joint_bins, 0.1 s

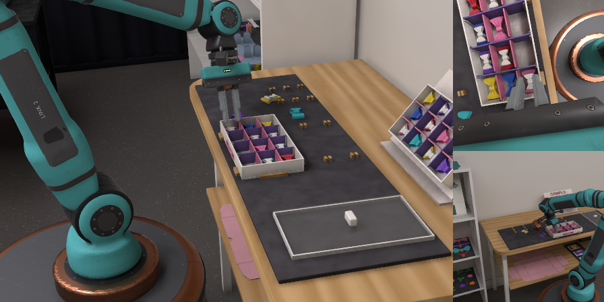R joints -41 -21 135 -23 73 -65, 360 151 61, 17 -34 -93, -91 -42 -1, 16. Camera 676 -1183 658, -22 87 -45, 97 22 -5

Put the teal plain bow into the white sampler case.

128 133 123 129 130 130 37
